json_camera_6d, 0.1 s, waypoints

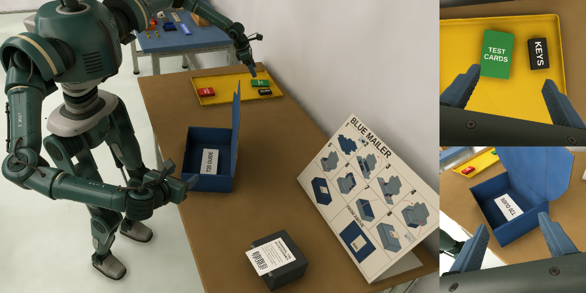R -103 78 996, 39 -26 89, 90 31 -30, 65. L 161 -364 1668, 43 68 59, -3 67 -75, 81. Base. Camera 1763, 4 -75 -66
{"right": {"position": [-0.103, 0.078, 0.996], "rotation": [0.197, -0.914, -0.354, 0.901, 0.311, -0.302], "gripper": 0.065}, "left": {"position": [0.161, -0.364, 1.668], "rotation": [0.903, -0.300, -0.309, -0.033, 0.666, -0.745], "gripper": 0.081}, "base": [0.000, 0.000, 0.000]}

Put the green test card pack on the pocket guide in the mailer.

{"right": {"position": [-0.103, 0.078, 0.997], "rotation": [0.208, -0.910, -0.358, 0.895, 0.325, -0.306], "gripper": 0.065}, "left": {"position": [0.176, -0.377, 1.687], "rotation": [0.890, -0.376, -0.260, 0.055, 0.653, -0.756], "gripper": 0.081}, "base": [0.000, 0.001, -0.001]}
